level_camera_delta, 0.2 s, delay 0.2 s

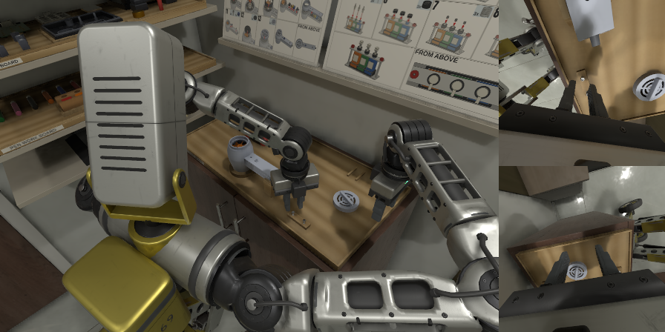R 269 552 435, 0 100 0, -74 0 -67, 50. L 67 606 508, 0 100 0, 98 0 19, 24. Base. Camera 683, -6 67 74, 100 9 0

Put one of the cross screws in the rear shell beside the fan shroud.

R500500500500500500500 L500521500 B500500500
